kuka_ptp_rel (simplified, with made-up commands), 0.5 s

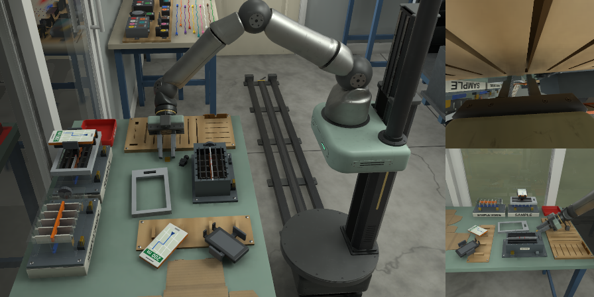R joints 4 55 4 81 60 64 51, 651 174 867, 0 82 -58, -100 0 0, 27. Torso joints 488. Base. Camera 571 1276 1674, -7 -81 -58, -100 8 1

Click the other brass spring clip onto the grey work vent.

PTP_REL {A1 -0.18, A2 0.27, A3 0.13, A4 -0.12, A5 0.09, A6 -0.28, A7 0.00}
GRIP(0.1)
